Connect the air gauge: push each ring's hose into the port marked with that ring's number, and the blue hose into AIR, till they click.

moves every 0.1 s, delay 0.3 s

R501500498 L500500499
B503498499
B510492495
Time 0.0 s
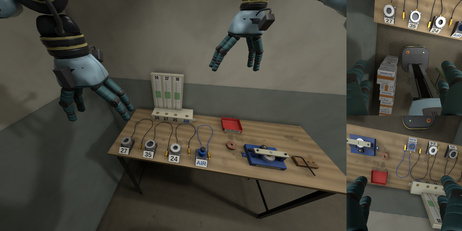C541 R550531350500600500400500499112t519434631i519566631m481566631r481434631e570506282 L455546308500600500600500501112t519566631i519434631m481434631r481566631e398508259

R501500500 B520483490
B530475485
L507500504 B539468481
B545463478
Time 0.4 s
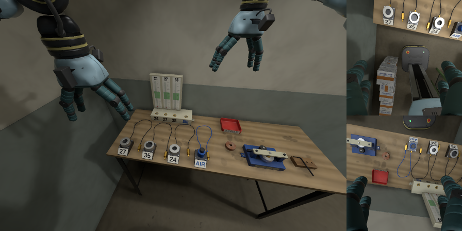C541 R550530350501600500400501499112t519434631i519566631m481566631r481434631e570506283 L455546309501600500600499501112t519566631i519434631m481434631r481566631e399508260

B549459476
B550457475
B550458475
B547461477
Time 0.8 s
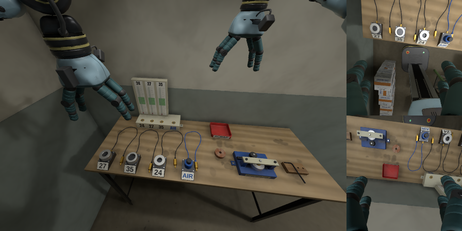C541 R551531350500600500400500499112t519434631i519566631m481566631r481434631e570506282 L455546309500600500600500501112t519566631i519434631m481434631r481566631e399508259

B542465479
B535470482
B527477487
B518486492
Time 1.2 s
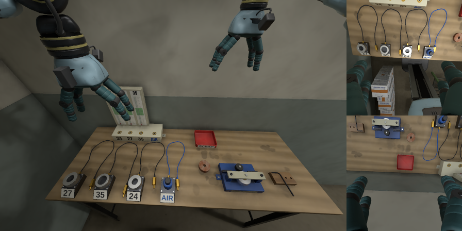C541 R550531350500600500400500499112t519434631i519566631m481566631r481434631e567506279 L455546308500600500600500501112t519566631i519434631m481434631r481566631e396508255

B508494496
hold
hold
hold
